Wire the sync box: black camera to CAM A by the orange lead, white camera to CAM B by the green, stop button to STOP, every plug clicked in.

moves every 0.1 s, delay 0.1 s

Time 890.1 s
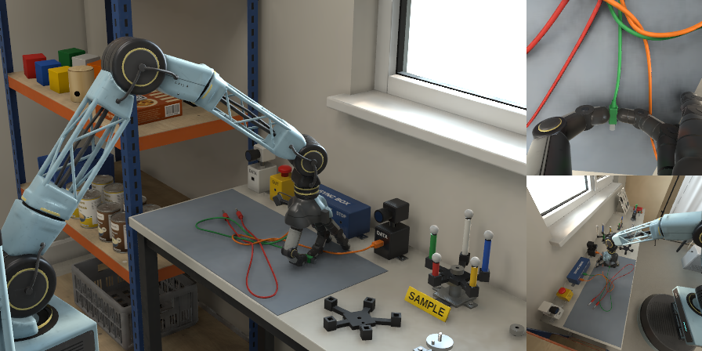C522 R527735705504600504570495572008t500481657i530612667m500513660r470612667e432605671

R499499499i500494504r500492505
R499496499
R498491498i500494503r500492505
R498488497
R494488492i500497502r500495502
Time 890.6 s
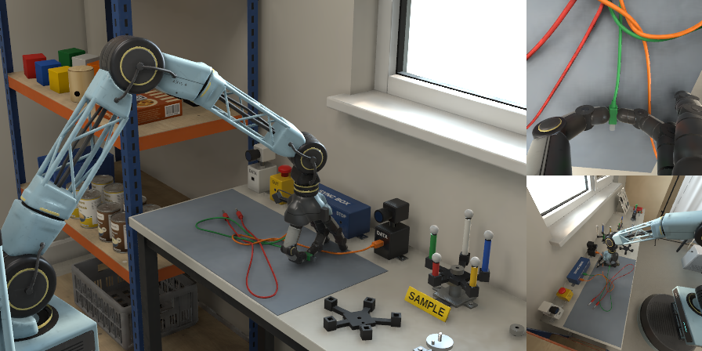C522 R527733705504600504570495572008t500481657i530604672m500513660r470603673e431605671

R491492488i500494503
R490500487i500495503r500497501
R492507489i500498501r500495502
R495512494i500498501
R497511497
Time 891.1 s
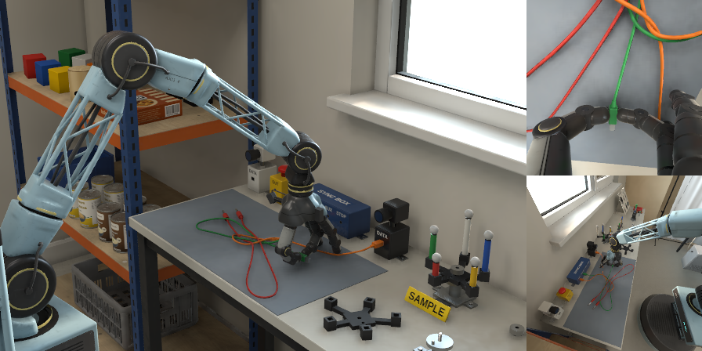C522 R523732700504600503570495571008t500481657i530600675m500513660r470597675e427602668

R499508500
R499507500
hold
hold
hold
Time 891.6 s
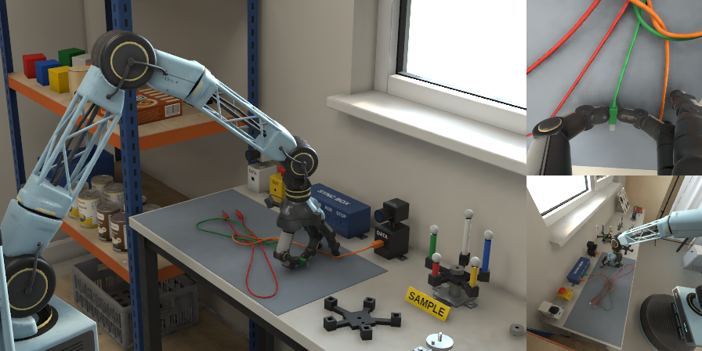C522 R523734699506600505570492571008t500481657i530600674m500513660r470598674e427601667

R500500500500500500500
hold
hold
hold
hold
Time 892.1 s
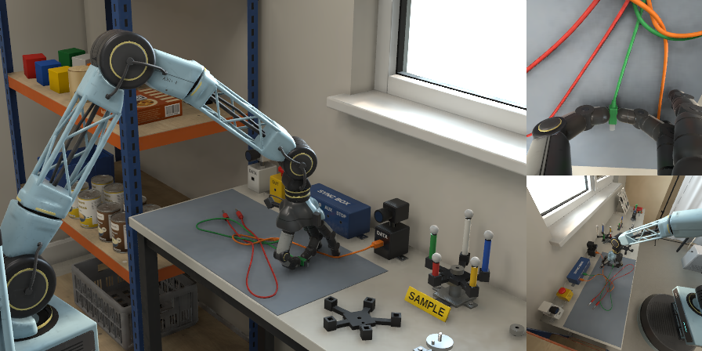C522 R523734699507600506570491571008t500481657i530598675m500513660r470596675e427601666

hold
hold
R500500500500500500500
hold
hold
hold
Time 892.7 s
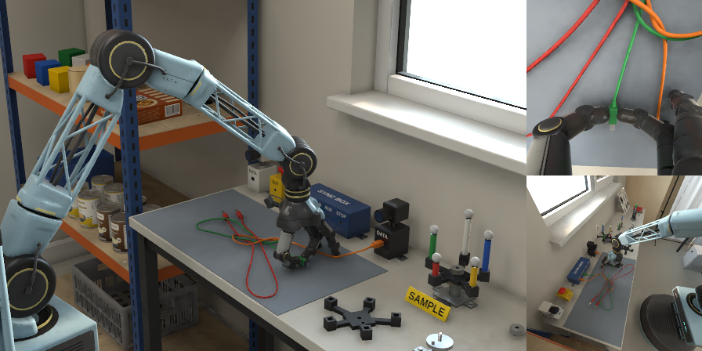C522 R523734699507600506570491571008t500481657i530598675m500513660r470596676e427601666

hold
hold
R500501500499500501500i500501499r500501500
R499503500498500503500t500501499i500509494m500498498r500506497
R499505501498499503500t500496500i500521486m500506500r500519489
Rt500494501i500518489m500509500
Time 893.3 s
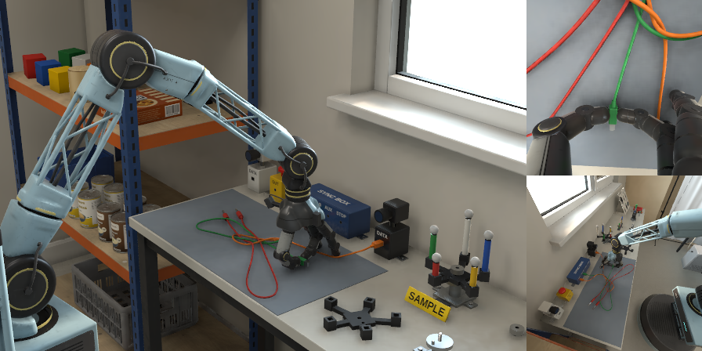C522 R523734699506600505570493571009t500481657i530600674m500513660r470598675e427601667

R500503501499499502500i500515489m500509500r500515491
Ri500509492m500505500r500515488
Rr500510492
R500500500
Ri500502499
